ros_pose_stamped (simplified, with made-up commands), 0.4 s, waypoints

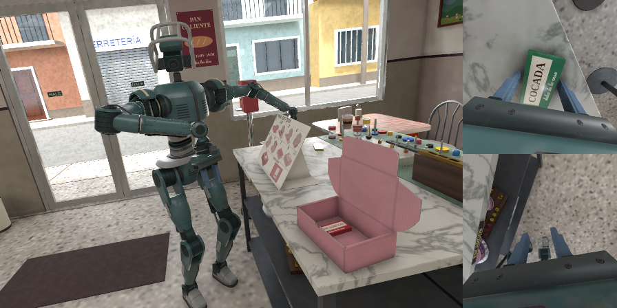R 454 -189 127, 18 3 -98, 3 -100 -2, 41. L 185 726 12, 0 0 -100, -19 98 0, 72. Base. Camera 1212 -749 530, -72 63 -30, 68 72 -11
right_pose: {position: {x: 0.4543, y: -0.1893, z: 0.1269}, orientation: {x: -0.996, y: -0.016, z: -0.088, w: 0.011}}
right_gripper: {position: 0.0405}
left_pose: {position: {x: 0.1852, y: 0.7260, z: 0.0121}, orientation: {x: -0.094, y: 0.996, z: 0.000, w: 0.001}}
left_gripper: {position: 0.0717}
base: {forward: 0.0000, left: 0.0000, turn_left: 0.000}

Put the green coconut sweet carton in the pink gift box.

right_pose: {position: {x: 0.4544, y: -0.1894, z: 0.1268}, orientation: {x: -0.996, y: -0.016, z: -0.088, w: 0.011}}
left_pose: {position: {x: 0.1854, y: 0.7258, z: 0.0125}, orientation: {x: -0.094, y: 0.996, z: 0.000, w: 0.001}}
left_gripper: {position: 0.0547}
base: {forward: 0.0001, left: -0.0001, turn_left: 0.000}
